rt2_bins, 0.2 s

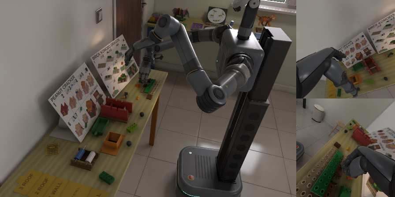R 551 -185 47, 0 0 -100, 21 98 0, 0, tips 16 43 122, 24 52 125, 6 49 123, -13 40 64. L 543 246 423, 0 0 -100, -100 0 0, 96, tips 17 13 122, 29 -106 123, 6 -107 125, -18 -107 121. Camera 424 1286 977, 5 -81 -59, -99 -12 7

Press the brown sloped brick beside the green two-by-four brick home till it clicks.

0 128 128 118 128 128 128 255 127 118 133 129 133 130 128 132 131 128 128 126 128 128 128 128 128 128 0 128 128 128 128 128 128 128 128 128 128 128 128
